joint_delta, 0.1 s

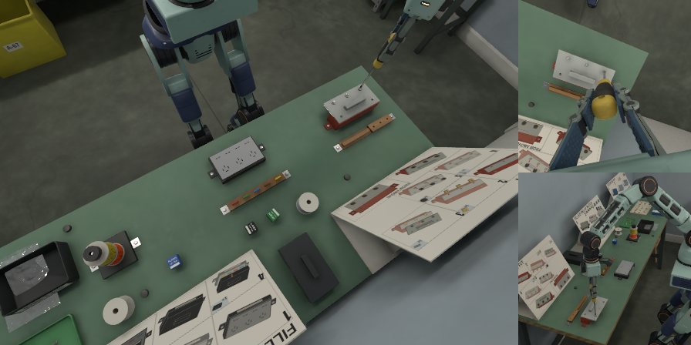R joints -17 43 40 89 -30 60 -151, 424 375 214, 0 0 -100, -58 81 0, 31. Torso joints 374. Base. Camera 681 -218 701, -26 21 -94, 52 85 5

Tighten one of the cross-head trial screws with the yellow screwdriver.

R470481445508544476718494 B500500500
